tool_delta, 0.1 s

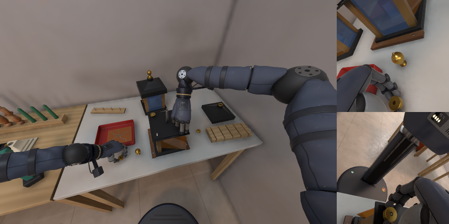R 68 411 314, -1 100 0, -13 0 -99, 18, tips 14 31 124, 24 63 125, 6 63 125, -10 40 59, -21 40 54. L -243 575 248, 0 100 0, -63 0 -77, 19, tips 14 -29 124, 24 -63 126, 6 -64 125, -10 -43 56, -22 -42 51. Base. Head 0 45. Camera 590, 0 71 71, 100 0 0

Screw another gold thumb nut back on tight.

R501501499500500553484t504518494i498491497m500491497r500501498l500500499 L500500500500500500485t502492498i499506498m500503499r500500500l500500500 B500500500 E500500
